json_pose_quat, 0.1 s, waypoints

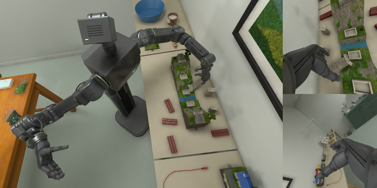R 264 -490 598, 88 47 -10, 44 -87 -22, 81, tips 13 -10 103, 18 89 104, 3 90 105, -11 90 102, -24 88 86. L 475 369 163, -42 8 -91, -87 24 42, 49, tips 13 2 105, 13 -81 105, 5 -37 63, -8 -34 55, -18 -33 50. Base. Camera 530 -290 1115, -33 29 -90, 80 59 -10
{"right": {"position": [0.264, -0.490, 0.598], "rotation": [0.236, -0.736, -0.099, -0.626], "gripper": 0.081, "thumb": [0.013, -0.010, 0.103], "index": [0.018, 0.089, 0.104], "middle": [0.003, 0.090, 0.105], "ring": [-0.011, 0.090, 0.102], "little": [-0.024, 0.088, 0.086]}, "left": {"position": [0.475, 0.369, 0.163], "rotation": [0.146, 0.596, -0.773, -0.161], "gripper": 0.049, "thumb": [0.013, 0.002, 0.105], "index": [0.013, -0.081, 0.105], "middle": [0.005, -0.037, 0.063], "ring": [-0.008, -0.034, 0.055], "little": [-0.018, -0.033, 0.050]}, "base": [0.000, 0.000, 0.000]}

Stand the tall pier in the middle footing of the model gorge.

{"right": {"position": [0.263, -0.491, 0.598]}, "left": {"position": [0.477, 0.369, 0.150], "rotation": [0.071, 0.455, -0.845, -0.272], "gripper": 0.048}}
